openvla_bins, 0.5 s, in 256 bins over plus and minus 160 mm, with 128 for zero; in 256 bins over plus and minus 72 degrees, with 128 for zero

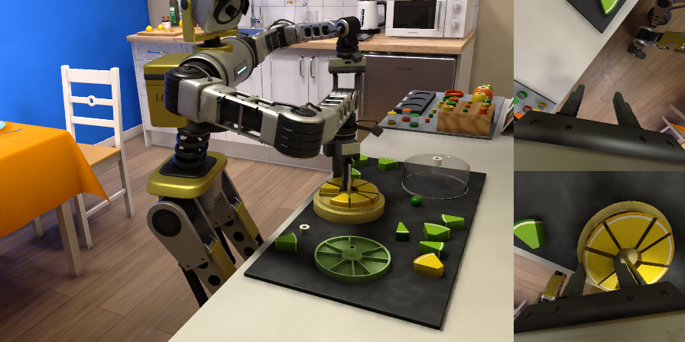R 213 27 1271, 5 92 39, 23 37 -90, 48. L 285 -244 1612, 4 92 39, -100 2 5, 53. Base. Camera 1411, -5 -92 -39

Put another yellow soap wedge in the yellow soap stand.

128 129 129 128 128 128 145 128 128 128 128 128 128 122 128 128 128
